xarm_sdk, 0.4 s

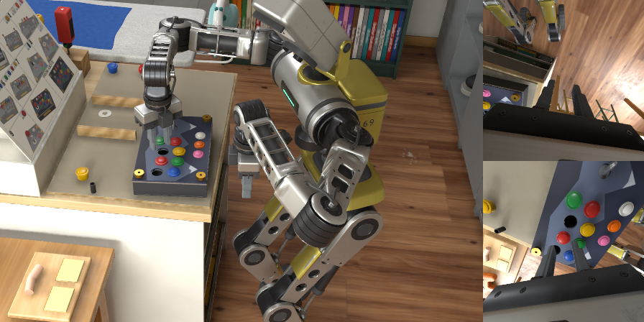R 431 -68 990, 0 0 -100, -95 -31 0, 31. L 279 179 1016, 0 0 -100, 29 96 0, 34. Base. Camera 677 1253 2071, -26 -72 -65, -95 31 4
right.set_servo_cartesian([430.9, -68.0, 989.7, -179.9, 0.2, -72.2])
right.set_gripper_position(237)
left.set_servo_cartesian([278.9, 179.1, 1016.5, -179.9, 0.0, 163.3])
left.set_gripper_position(264)
base.move(0.0, 0.0, 0.0)

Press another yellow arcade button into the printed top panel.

right.set_servo_cartesian([430.7, -67.9, 989.6, -179.9, 0.2, -72.2])
base.move(0.0, 0.0, 0.7)
